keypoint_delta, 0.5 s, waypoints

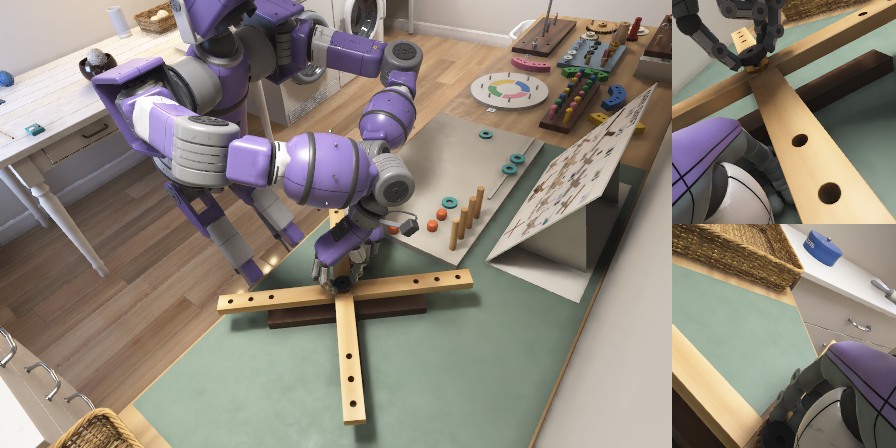R -52 627 488, -1 100 -1, -95 -1 -32, 27, tips 15 26 124, 24 68 125, 6 68 125, -10 43 56. L -24 717 631, -17 98 -1, -5 0 100, 20, tips 15 -29 124, 24 -64 125, 6 -65 125, -10 -40 66. Base. Camera 736, -7 70 71, 99 10 0

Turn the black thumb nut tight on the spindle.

R500501500519500506480500493t500489500i500510500m500510500r500498506 L500500500500501504500501495t500500500i500500500m500501500r500500500 B500500500
